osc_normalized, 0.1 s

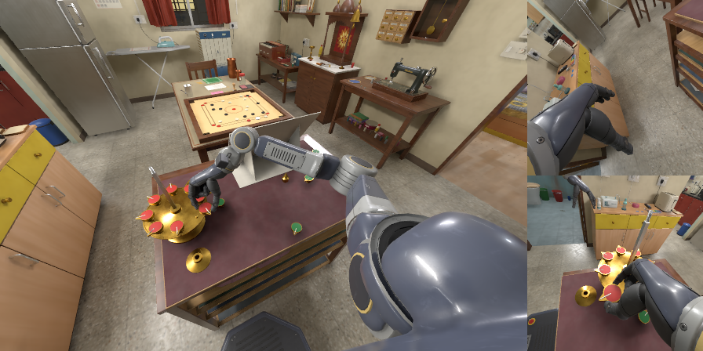R 459 -2 1007, -38 25 -89, 55 84 1, 22, tips 15 20 124, 15 70 125, 7 45 62, -10 42 56, -22 42 51. L 429 556 983, 0 0 -100, -100 -9 0, 96, tips 15 12 123, 21 -106 124, 4 -106 125, -13 -107 122, -28 -104 102. Base. Head -25 45. Camera 107 -33 1446, 64 -30 -71, -42 -91 0

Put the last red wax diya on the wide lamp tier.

[0.006, 0.032, 0.027, -0.004, 0.001, 0.110, 0.86, 0.000, 0.000, 0.000, 0.000, 0.000, 0.000, 0.000, 0.000, 0.000, 0.000, 0.000, 0.000, 0.000, 0.000, 0.000, 0.000, 0.000, 0.000, 0.000, 0.000, 0.000, -1.00, 0.000, 0.000, 0.000, 0.000, 0.000, 0.000, 0.000, 0.000, 0.000, 0.000, 0.000, 0.000, 0.000, 0.000, 0.000, 0.000, 0.000, 0.000, 0.000, 0.000]
